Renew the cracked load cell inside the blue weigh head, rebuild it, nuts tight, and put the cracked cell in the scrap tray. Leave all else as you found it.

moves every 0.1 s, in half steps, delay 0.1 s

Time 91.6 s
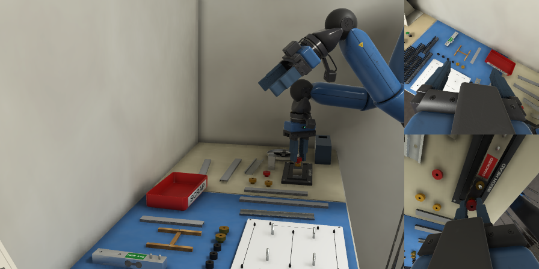C512 R580607643500600500588500547024e659550656 L539535543425566490487500599094e639553556

R502500500500382498500
R502500500500382498500
R502500500500382500500
R502500500500384500500
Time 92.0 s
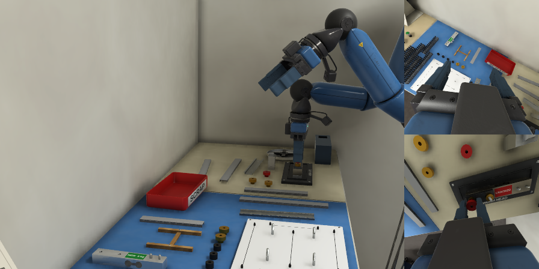C512 R580607643500600500519500598024e659550656 L539535543425566490487500599094e639553556

R502498500500382498500
R502498500500382498500
R502498500500382500500
R502498500500382500500
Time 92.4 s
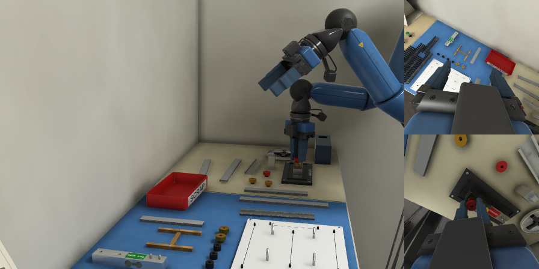C512 R580606643500600500435500576024e659550656 L539535543425566490487500599094e639553556

R502498500500382500500
R502498500500382500500
R502498500500384500500
R502498500500384500500
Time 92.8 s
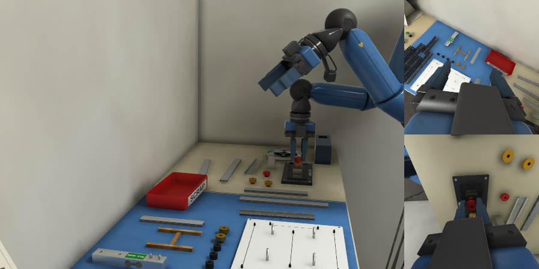C512 R580606643500600500400500509024e659550656 L539535543425566490487500599094e639553556

R502498500500382500500
R502498500500382500500
R502498500500382500500
R502498500500390500510
